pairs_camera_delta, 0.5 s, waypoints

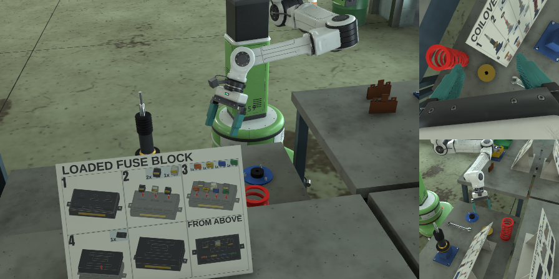R 38 -39 1465, -29 94 17, -73 -33 59, 94. Base. Camera 1079, -4 -85 -53

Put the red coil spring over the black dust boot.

position x=+90 y=+90 z=-79 rotation rx=-0.7 ry=-19.4 rz=-12.2 | base forward=+0 left=+0 turn_left=+0.0
